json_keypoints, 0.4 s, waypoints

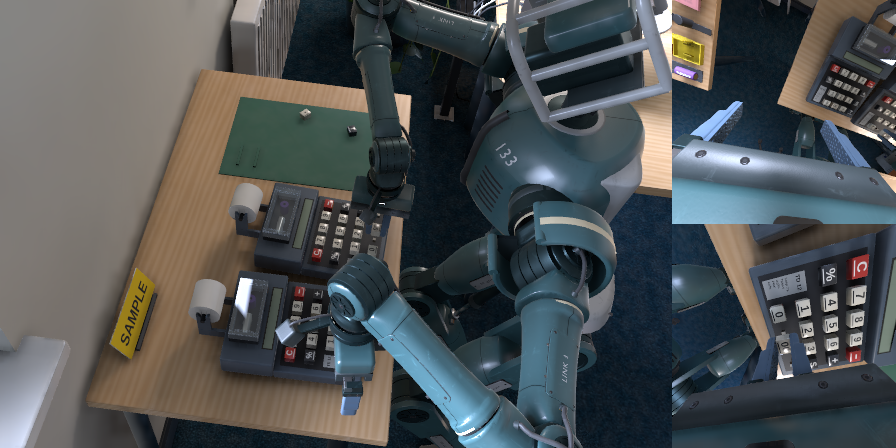R 295 -7 862, 0 0 -100, 100 -6 0, 17. L 328 401 1066, 0 0 -100, 15 -99 0, 110. Base. Camera 353 848 1963, 2 -61 -79, -99 -11 7
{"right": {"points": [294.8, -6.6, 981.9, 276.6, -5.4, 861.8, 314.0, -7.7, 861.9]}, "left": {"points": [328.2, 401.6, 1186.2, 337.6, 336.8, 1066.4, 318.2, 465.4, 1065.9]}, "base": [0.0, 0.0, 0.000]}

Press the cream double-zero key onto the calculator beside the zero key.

{"right": {"points": [295.7, -3.4, 968.1, 281.5, -2.5, 848.0, 310.9, -4.2, 848.2]}, "left": {"points": [328.2, 401.6, 1186.1, 337.6, 336.9, 1066.3, 318.1, 465.4, 1065.9]}, "base": [-0.1, -0.1, 0.000]}
